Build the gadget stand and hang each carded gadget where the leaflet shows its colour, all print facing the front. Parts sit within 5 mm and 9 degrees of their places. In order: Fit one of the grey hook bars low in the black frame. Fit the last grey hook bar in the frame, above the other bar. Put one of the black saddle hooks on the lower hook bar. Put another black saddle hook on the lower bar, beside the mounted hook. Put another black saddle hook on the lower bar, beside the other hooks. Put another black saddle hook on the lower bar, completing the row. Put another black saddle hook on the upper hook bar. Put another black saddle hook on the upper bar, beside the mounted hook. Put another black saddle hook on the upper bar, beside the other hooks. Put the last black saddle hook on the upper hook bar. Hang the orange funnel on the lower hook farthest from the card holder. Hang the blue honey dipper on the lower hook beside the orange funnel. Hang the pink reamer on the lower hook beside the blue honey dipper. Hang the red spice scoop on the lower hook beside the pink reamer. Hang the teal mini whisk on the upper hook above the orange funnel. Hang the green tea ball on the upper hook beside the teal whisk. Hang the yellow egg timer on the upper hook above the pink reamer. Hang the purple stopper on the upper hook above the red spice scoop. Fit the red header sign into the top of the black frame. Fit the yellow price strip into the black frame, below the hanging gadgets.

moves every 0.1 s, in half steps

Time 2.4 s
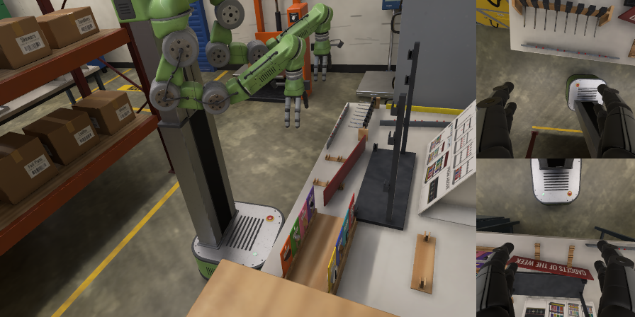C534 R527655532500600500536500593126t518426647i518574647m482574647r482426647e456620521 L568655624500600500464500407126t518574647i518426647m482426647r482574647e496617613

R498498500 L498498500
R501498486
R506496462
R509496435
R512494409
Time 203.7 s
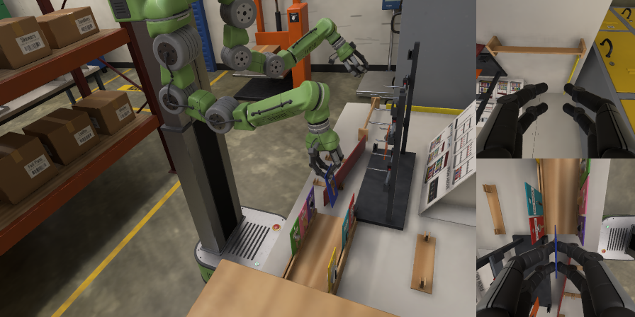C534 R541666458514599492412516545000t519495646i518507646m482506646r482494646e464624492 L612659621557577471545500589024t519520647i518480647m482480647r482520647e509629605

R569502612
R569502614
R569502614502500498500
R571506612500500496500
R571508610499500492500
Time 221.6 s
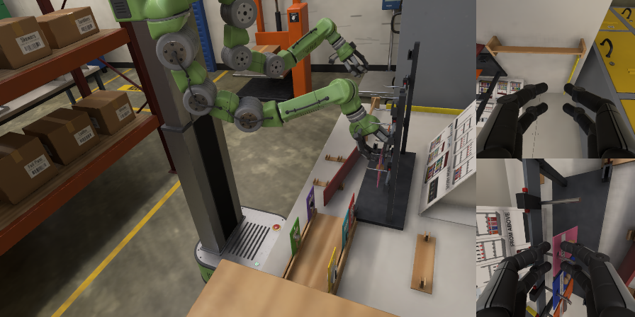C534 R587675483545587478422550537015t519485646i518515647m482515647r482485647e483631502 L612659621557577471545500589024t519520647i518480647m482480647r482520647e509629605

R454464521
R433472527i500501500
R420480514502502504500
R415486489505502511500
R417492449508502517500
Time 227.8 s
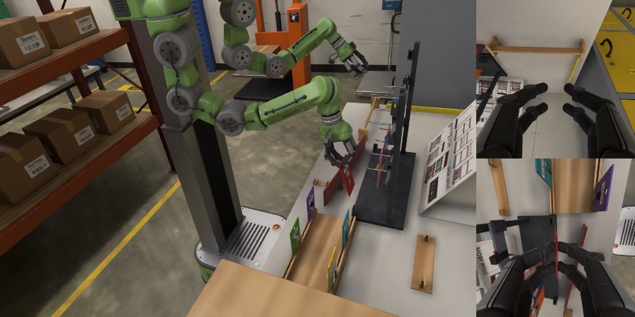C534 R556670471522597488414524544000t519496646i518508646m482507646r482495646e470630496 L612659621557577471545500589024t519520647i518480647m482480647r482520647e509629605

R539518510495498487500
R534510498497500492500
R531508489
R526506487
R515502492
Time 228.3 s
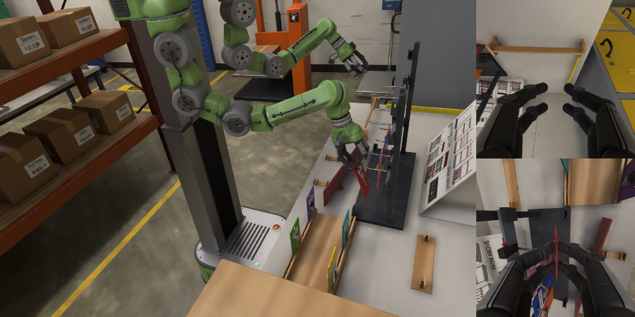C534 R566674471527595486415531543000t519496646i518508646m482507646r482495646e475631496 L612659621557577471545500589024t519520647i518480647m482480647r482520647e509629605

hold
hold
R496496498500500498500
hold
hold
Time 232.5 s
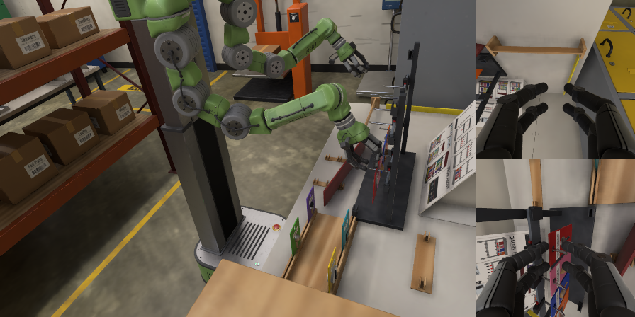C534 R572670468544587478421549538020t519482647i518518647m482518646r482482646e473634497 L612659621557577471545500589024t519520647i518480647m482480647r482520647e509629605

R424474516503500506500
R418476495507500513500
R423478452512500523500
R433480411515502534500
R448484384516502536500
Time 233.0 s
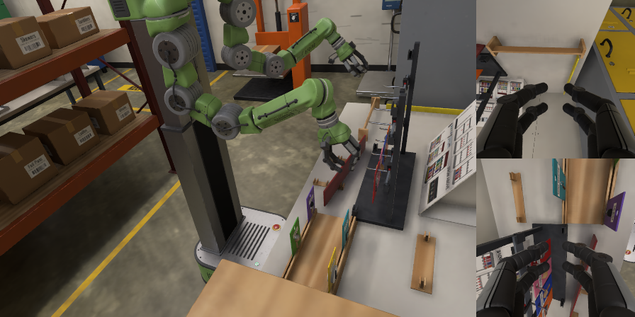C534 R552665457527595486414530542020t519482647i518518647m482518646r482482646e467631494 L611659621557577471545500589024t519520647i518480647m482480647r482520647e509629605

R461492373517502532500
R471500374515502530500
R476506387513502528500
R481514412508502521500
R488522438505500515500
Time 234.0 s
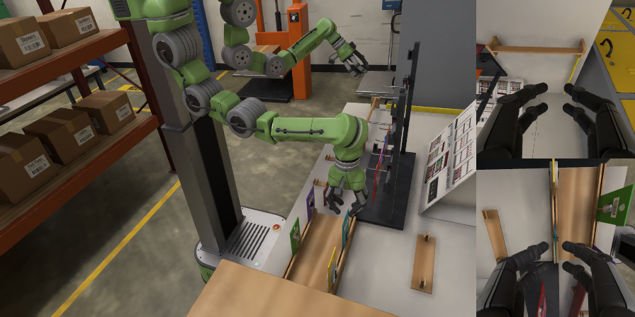C534 R545676425500600501411499545020t519482647i518518647m482518646r482482646e483618471 L611659621557577471545500589024t519520647i518480647m482480647r482520647e509629605

hold
hold
R498498500
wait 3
R498516500
R498532500
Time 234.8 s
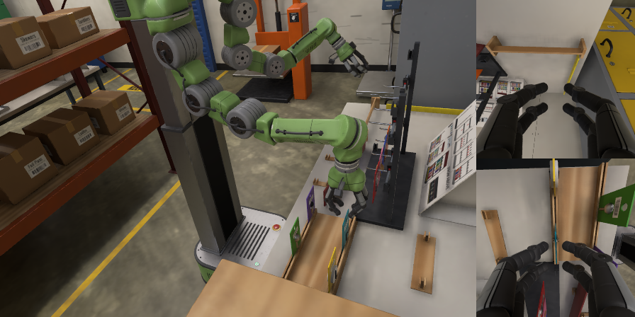C534 R545677425500600500411500545020t519482647i518518647m482518646r482482646e483619471 L611659621557577471545500589024t519520647i518480647m482480647r482520647e509629605

R498534500
R498528500
R498526500
R498522500
R498512502
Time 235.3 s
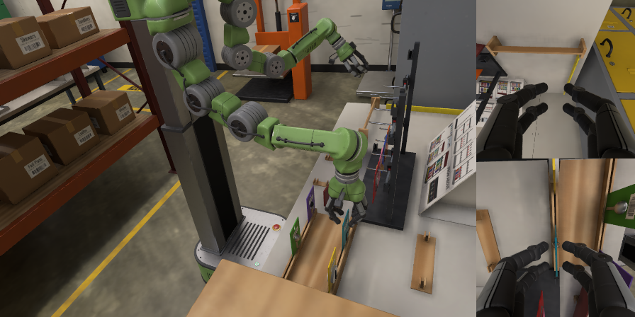C534 R545686425500600500411500545020t519482647i518518647m482518646r482482646e483621471 L612659620557577471545500589024t519520647i518480647m482480647r482520647e509629605

hold
hold
hold
Rt500505500i500494500m500496500r500504500
hold
Rt500505500i500494500m500496500r500504500
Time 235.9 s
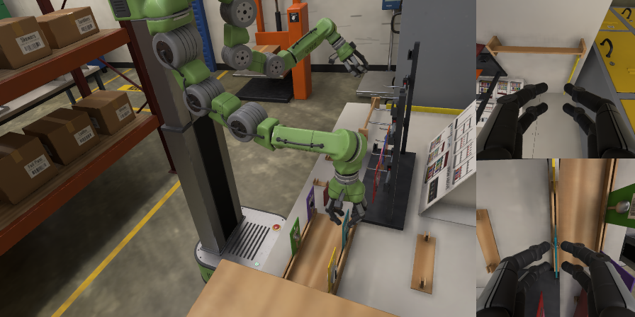C534 R545686425500600500411500545013t519486647i518515647m482516646r482484646e483621471 L611659621557577471545500589024t519520647i518480647m482480647r482520647e509629605

Rt500505500i500494499m500496500r500504500
Rt500505500i500494499m500496500r500504500
Rt500505500i500495500m500496500r500504500
Rt500505500i500495500m500496500r500504500
Rt500501500i500501500m500496500r500504500
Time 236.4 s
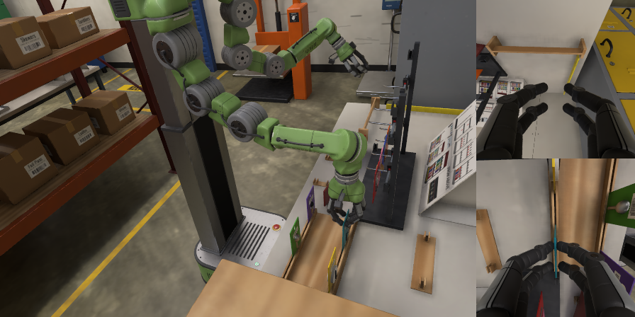C534 R545686425500600500411500545001t519492647i518508647m482511646r482489646e483621471 L611659621557577471545500589024t519520647i518480647m482480647r482520647e509629605

Rm500496500r500505500
Rt500499499i500500499m500496500r500505500
Rt500502499i500497499m500499499r500501499
Rt500514493i500481491m500483491r500516491
Rt500524487i500467480m500469480r500531480
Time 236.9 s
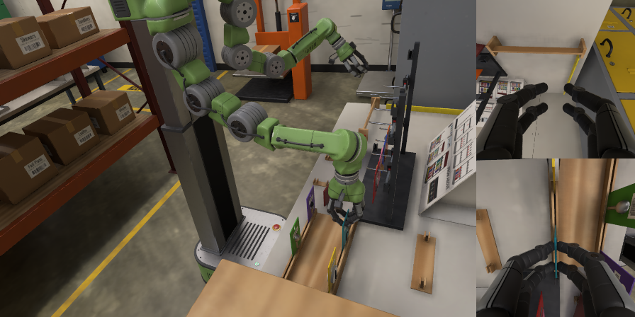C534 R545686425500600500411500545000t519494646i518507646m482507646r482493646e483621471 L612659621557577471545500589024t519520647i518480647m482480647r482520647e509629605

Rt500530481i500460470m500461471r500539471
hold
Rm500462472
Rt500527482r500537473
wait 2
R496478500
R492456501
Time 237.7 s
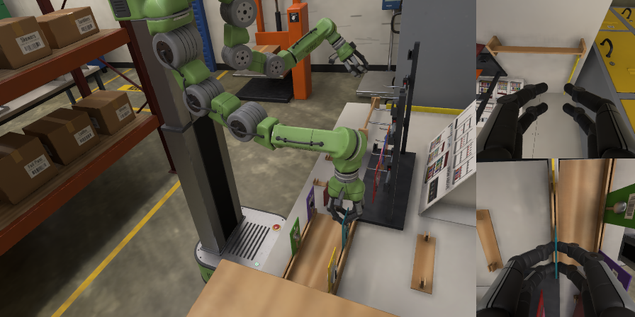C534 R545683425500600500411500545000t519495646i518507646m482507645r482494645e483621471 L612659620557577471545500589024t519520647i518480647m482480647r482520647e509629605

R477446512
R461448524
R459448548500500500500
R466446573498500498500
R486444599497500494500
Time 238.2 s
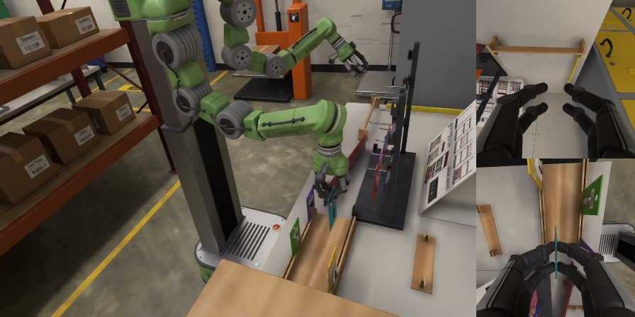C534 R537669437503600498411504545000t519495646i518507646m482506645r482494645e474622479 L611659620557577471545500589024t519520647i518480647m482480647r482520647e509629605

R506444619497500494500
R523446625499500494500
R535448624500500496500
R546452619500498496500
R554454618
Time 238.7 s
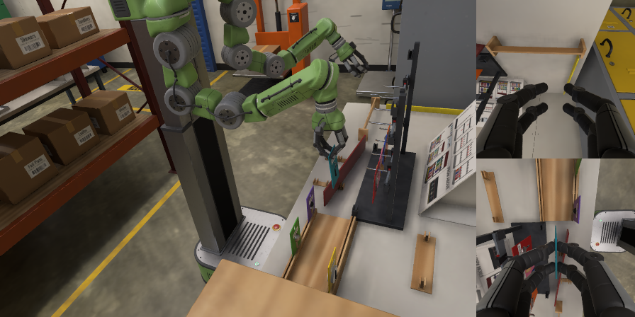C534 R546655470509599495411510545000t519495646i518507646m482506645r482494645e471621493 L612659621557577471545500589024t519520647i518480647m482480647r482520647e509629605

R560452617500500498500
R560452615500500498500
R561452613500500496500
R563454611499500494500
R567454610499500494500
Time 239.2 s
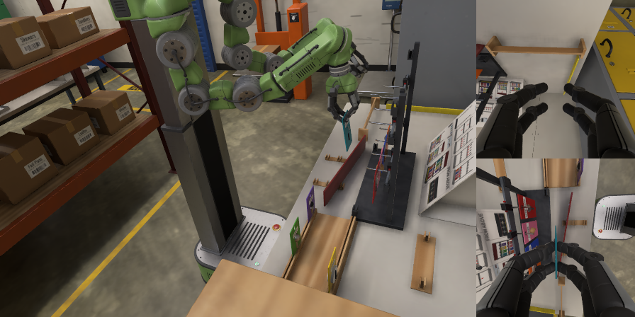C534 R564643500511599493412513545000t519495646i518507646m482506645r482494645e485613503 L612659621557577471545500589024t519520647i518480647m482480647r482520647e509629605

R569454606499500494500t500528481i500460469m500463473
R574452602499500492500
R575454594499500490500
R566460577499500490500
R558470558499498492500
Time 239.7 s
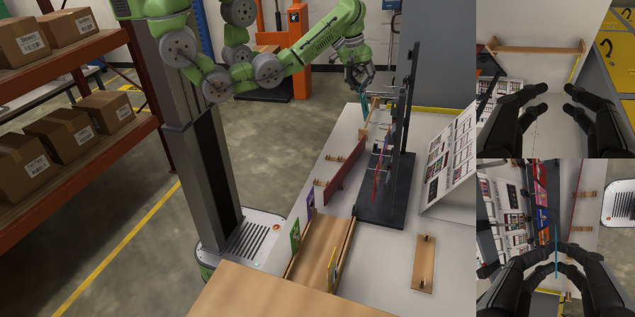C534 R584632525516598491412519545000t519495645i518507646m482507645r482494645e503601516 L612659621557577471545500589024t519520647i518480647m482480647r482520647e508629605

R549482531499498494500
R541492508
R535500494500500496500r500536474
R530502485
R517502488
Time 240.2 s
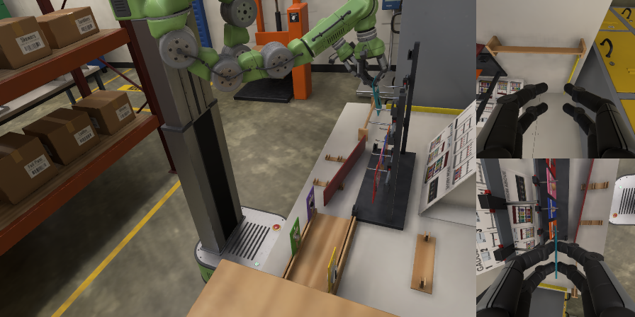C534 R595631527518598490413520544000t519495645i518507646m482506645r482494645e511594519 L612659621557577471545500589024t519520647i518480647m482480647r482520647e508629605

hold
hold
R496498498500500498500
hold
R496498498
hold
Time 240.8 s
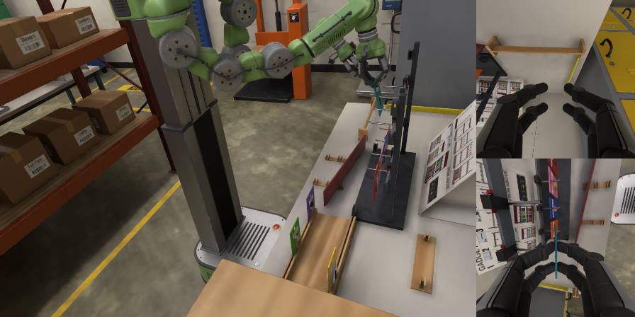C534 R595631526519598490413521544000t519495645i518507646m482506645r482494645e512595518 L612659621557577471545500589024t519520647i518480647m482480647r482520647e508629605

hold
hold
R502498496
R509500491500498500500
R511500489
R511502489500498500500
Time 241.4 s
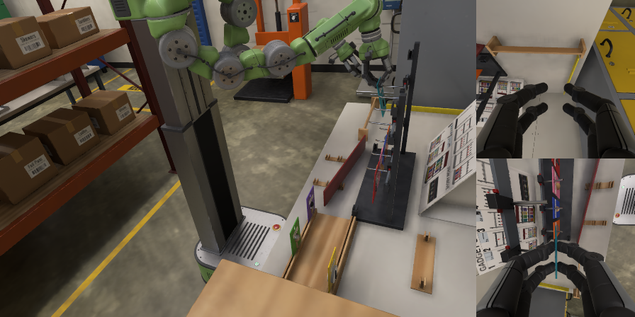C534 R598631525518598490412521543000t519495645i518507646m482506645r482494645e513593518 L612659621557577471545500589024t519520647i518480647m482480647r482520647e508629605

R511502489
R513500489
R515502490498500496500
R517504490497500494500
R519502488497500492500
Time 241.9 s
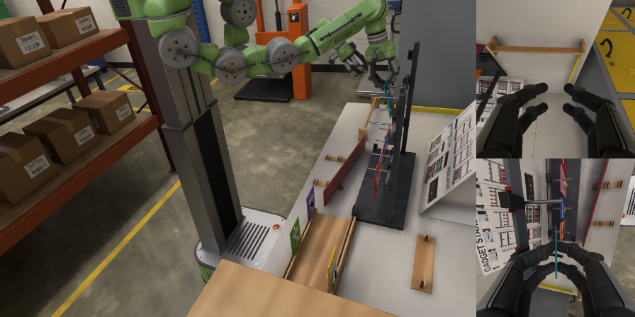C534 R603632522521597489413523542000t519495645i518507646m482506645r482494645e516591517 L612659621557577471545500589024t519520647i518480647m482480647r482520647e508629605

R520500486497500492500
R515502488
R511504491498500496500i500459468m500463474r500536475
R507500495
hold
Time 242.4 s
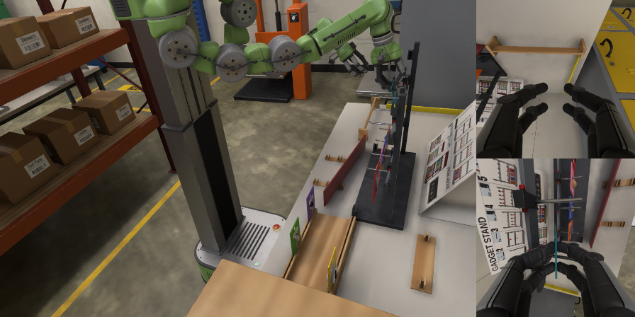C534 R608633520524596487413527542000t519495646i518507646m482506645r482494645e517589516 L612659621557577471545500589024t519520647i518480647m482480647r482520647e508629605

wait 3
Rt500522486i500467478m500471482r500528483
Rt500508496i500487494m500489495r500510495
Rt500499500i500500501m500501500r500499500
Rt500499500i500501500
Rt500499500i500502500m500502500r500499500
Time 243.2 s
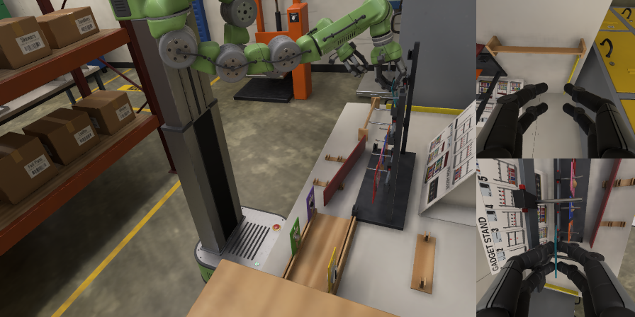C534 R608633520524596487414527542000t519492646i518509647m482509646r482492646e517590516 L612659621557577471545500589024t519520647i518480647m482480647r482520647e508629605

Rt500499499i500502499r500499499
Rt500495500i500505500m500505500r500495500
Rt500493500i500506500m500506500r500494500
Rt500495501i500504501r500495501
Rm500502501
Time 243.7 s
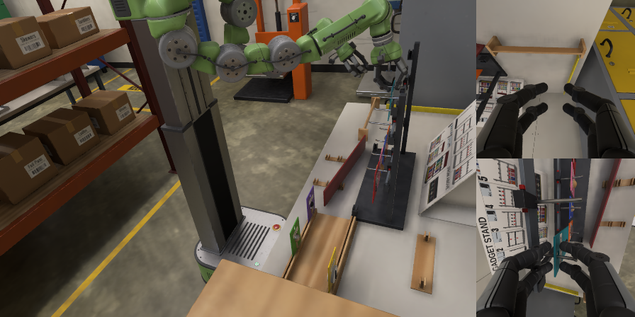C534 R608633520524596487414527542013t519486646i518515646m482514646r482486646e517590516 L612659621557577471545500589024t519520647i518480647m482480647r482520647e508629605

Rt500499500m500501501
hold
hold
hold
R490480501t500497501i500503500m500503500r500496501
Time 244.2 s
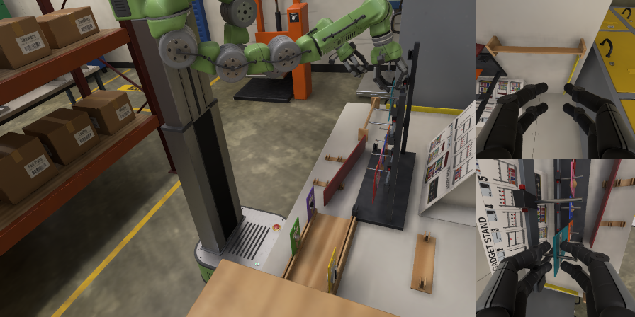C534 R607633520524596487413527542014t519485646i518515647m482515647r482486646e517590516 L612659621557577471545500589024t519520647i518480647m482480647r482520647e508629605

R481462508r500495501
R460460520t500497500r500496500
R437470526
R420484514500500504500
R412496495501500506500
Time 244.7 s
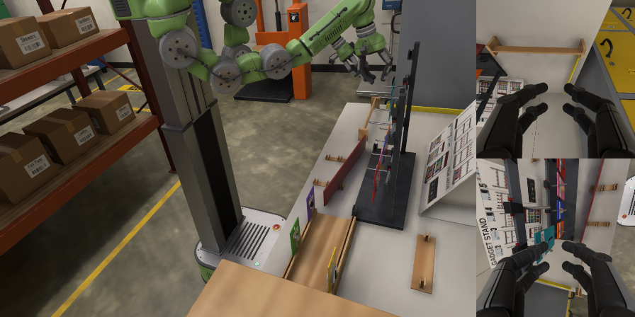C534 R593625524524596488413527542020t519482646i518518647m482518647r482481647e510596518 L612659621557577471545500589024t519520647i518480647m482480647r482520647e508629605

R410512456505500511500
R412526422506502515500r500501500
R412532404506502517500
R412536400506502515500
R414540398505500513500
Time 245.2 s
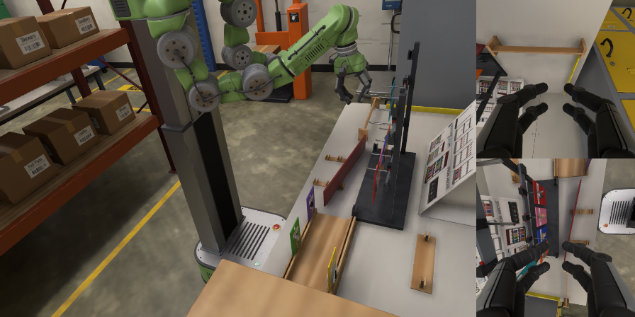C534 R570633503515599493412516544020t519482646i518518647m482518647r482482646e493606507 L612659620557577471545500589024t519520647i518480647m482480647r482520647e509629605

R416542397503500510500
R421544395501500508500
R423546393501500508500
R425548392
R427550390
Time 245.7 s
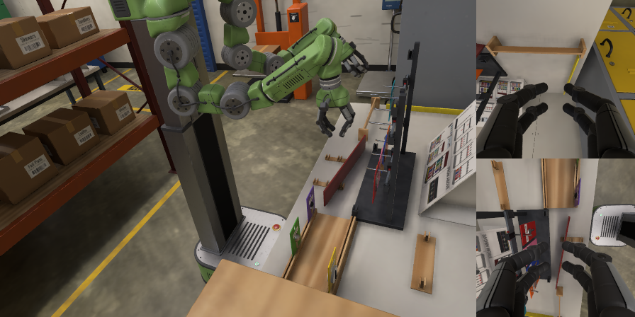C534 R549645475510599496411511544020t519482646i518518647m482518647r482482646e476614496 L612659621557577471545500589024t519520647i518480647m482480647r482520647e509629605

R427550392500502504500
R425548394
R423546393500500504500
R421544395502500504500
R420540397501500506500
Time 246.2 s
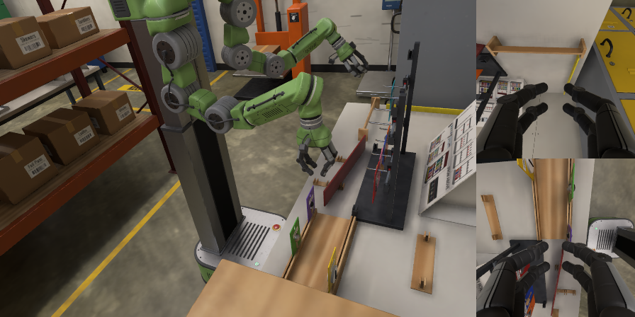C534 R529658447507600497411508545020t519482646i518518647m482518647r482482646e464622489 L611659621557577471545500589024t519520647i518480647m482480647r482520647e509629605

R418538399501500508500
R419532405501500508500
R424528416501502508500
R440528437501502506500
R458530455502500504500
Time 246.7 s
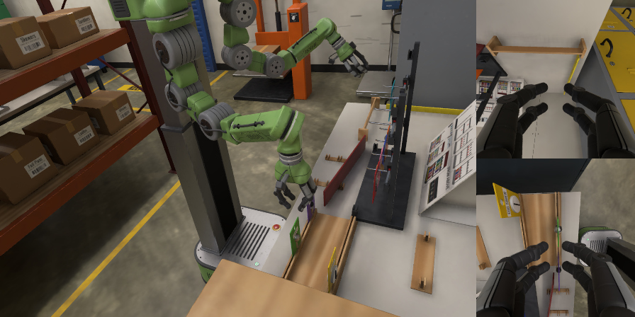C534 R510667425501600500411501545020t519482646i518518647m482518647r482482646e460623482 L611659620557577471545500589024t519520647i518480647m482480647r482520647e509629605

R475534473
R485536486
R492534495498500502500
R498532500
R500520500
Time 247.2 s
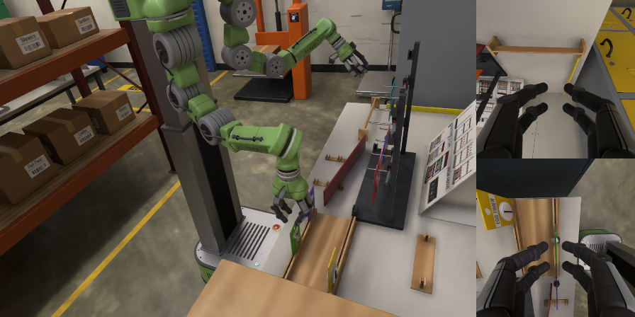C534 R508676422500600500411500545020t519482646i518518647m482518647r482482646e459627480 L611659620557577471545500589024t519520647i518480647m482480647r482520647e509629605

R498506500
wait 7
R498500502
hold
hold
hold
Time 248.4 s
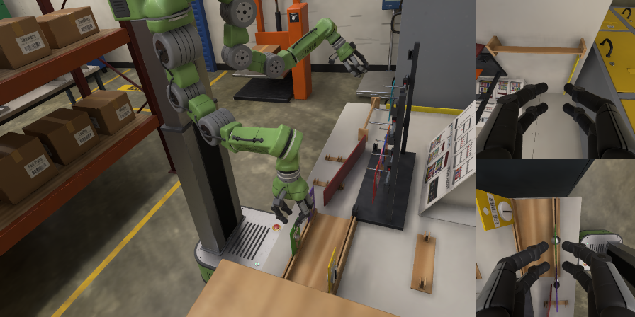C534 R508676423500600500411500545020t519482646i518518647m482518647r482482646e459627481 L611659620557577471545500589024t519520647i518480647m482480647r482520647e509629605

R498514502500502500500
R498530502502502500500
R500532502
R500528500
R498526500
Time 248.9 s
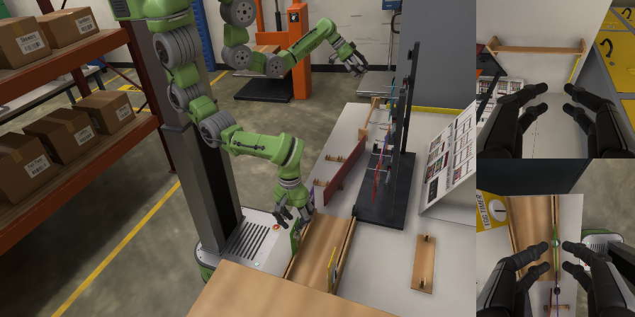C534 R508683423499600501411499546020t519482646i518518647m482518647r482482646e459630481 L611659620557577471545500589024t519520647i518480647m482480647r482520647e509629605

R496522500
R498512502
hold
hold
hold
Rt500505500i500494500m500495500r500505500
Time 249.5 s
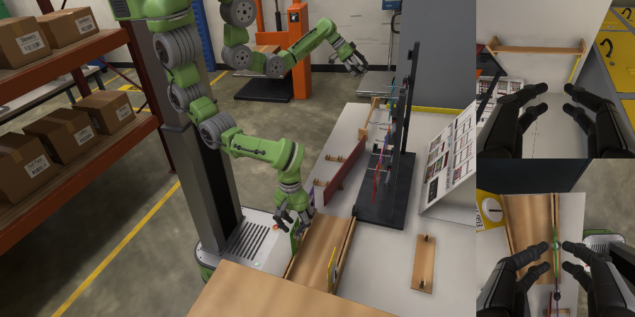C534 R508686423500600501411499546020t519482646i518518647m482518647r482482646e458631481 L611659620557577471545500589024t519520647i518480647m482480647r482520647e509629605

hold
Rt500505500i500494499m500494500r500505500
Rt500505500i500493499m500494500r500505500
Rt500505500i500494500m500494500r500505500
Rt500505500i500495500m500494500r500505500
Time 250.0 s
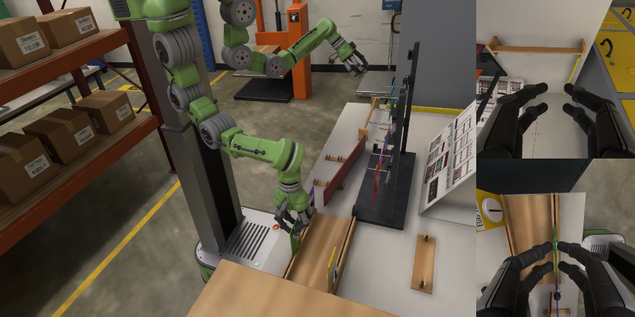C534 R508686423500600501411499546004t519490646i518509647m482510647r482489647e458631481 L611659620557577471545500589024t519520647i518480647m482480647r482520647e509629605

Rt500505500i500495500m500494500r500505500
Rt499500500i500499500r500505500
Rt500510495i500483492m500484492r500516493
Rt500521487i500468479m500469479r500530480
Rt500529480i500459468m500459467r500540468
